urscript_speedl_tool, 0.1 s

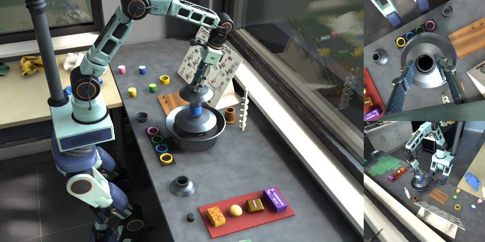R 62 907 1414, -34 94 -4, -12 0 99, 51. Base. Camera 1971, 0 62 79, 100 0 0

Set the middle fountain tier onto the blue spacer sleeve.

speedl(in_tool([-0.012, 0.002, 0.028, 0.00, 0.00, 0.00]), a=5)
rq_move(178)
set_base([0.000, 0.000, 0.00])
